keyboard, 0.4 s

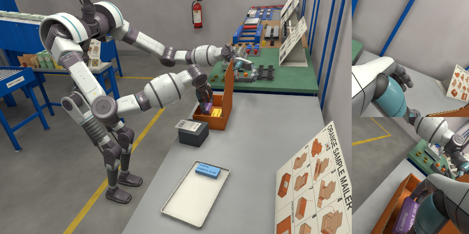R 95 681 1244, 13 99 -5, 33 1 94, 88, tips 21 4 154, 30 112 155, 6 113 155. L 328 597 1375, -28 41 -87, -95 -2 30, 57, tips 21 -19 153, 30 -96 155, 5 -97 154. Base. Camera 1565, -5 51 86, 99 10 0

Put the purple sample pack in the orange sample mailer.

R> f47 w1 x15 L> x1
